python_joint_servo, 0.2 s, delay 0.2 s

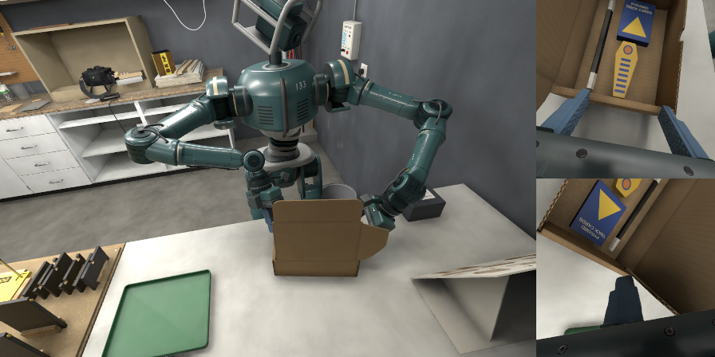R joints 92 41 -107 125 -127 69 -36, 437 -105 152, 47 12 -87, 66 61 44, 0. L joints 76 48 -95 90 -67 60 -71, 461 143 91, -11 -54 -83, -98 21 0, 88. Torso joints 477. Base. Camera 926 -128 711, -79 4 -61, 13 99 -10
right.servo_j([1.608, 0.717, -1.867, 2.187, -2.221, 1.197, -0.624])
right.gripper.move(0.000)
left.servo_j([1.321, 0.829, -1.654, 1.574, -1.175, 1.042, -1.231])
left.gripper.move(0.088)
torso.move(0.477)
base.move(0.000, 0.000, 0.000)

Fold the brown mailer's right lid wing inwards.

right.servo_j([1.657, 0.411, -1.843, 1.890, -2.048, 1.374, -0.734])
left.servo_j([1.306, 0.810, -1.671, 1.555, -1.200, 1.025, -1.232])
left.gripper.move(0.089)
torso.move(0.476)
